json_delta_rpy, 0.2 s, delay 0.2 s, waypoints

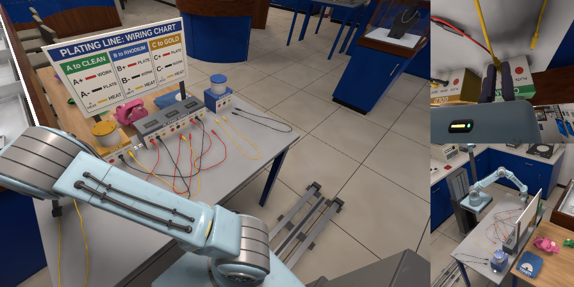R 616 306 86, 27 -1 -96, 6 100 0, 10. Base. Camera 0 132 715, 52 -45 -73, -65 -76 0

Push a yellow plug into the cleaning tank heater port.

{"arm": {"position": {"x": 21.1, "y": -44.5, "z": -20.0}, "rotation": {"roll": 0.1, "pitch": 0.3, "yaw": 2.6}, "grip": 0.00}, "base": {"forward": 0.0, "left": 0.4, "turn_left": 0.0}}
